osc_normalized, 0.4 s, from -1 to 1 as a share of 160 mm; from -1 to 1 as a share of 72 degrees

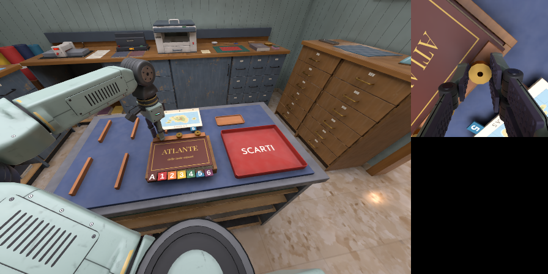R 671 111 959, -1 0 -100, 79 62 -1, 24. Base. Camera 237 -13 1351, 70 -11 -71, -16 -99 0

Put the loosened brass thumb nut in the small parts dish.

[0.100, -0.193, 0.123, -0.001, -0.001, -0.231, 0.75, 0.000, 0.000, 0.000]
